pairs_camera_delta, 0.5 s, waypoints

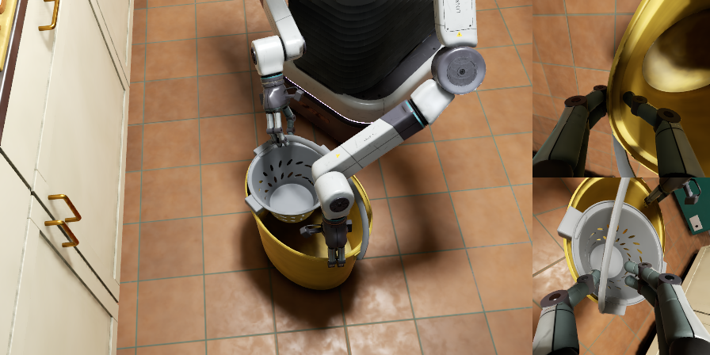R 50 -101 1567, 21 94 29, -48 35 -80, 32, tips 0 -36 146, 12 12 147, -12 12 147. L 173 205 1489, 7 71 70, -8 -69 72, 4, tips 0 11 145, 12 -9 147, -12 -11 147. Camera 1645, -5 -53 -85

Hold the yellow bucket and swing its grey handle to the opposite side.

R: position x=-4 y=+1 z=-3 rotation rx=+0.8 ry=+1.8 rz=+0.5 grip=-7 thumb thumb_x=+0 thumb_y=+3 thumb_z=-1 index index_x=+0 index_y=-5 index_z=-1 middle middle_x=+0 middle_y=-5 middle_z=-1 | L: position x=-1 y=-1 z=+1 rotation rx=-0.1 ry=+0.0 rz=+0.0 grip=-4 thumb thumb_x=+0 thumb_y=-5 thumb_z=-2 index index_x=+0 index_y=+4 index_z=-1 middle middle_x=+0 middle_y=+7 middle_z=-3
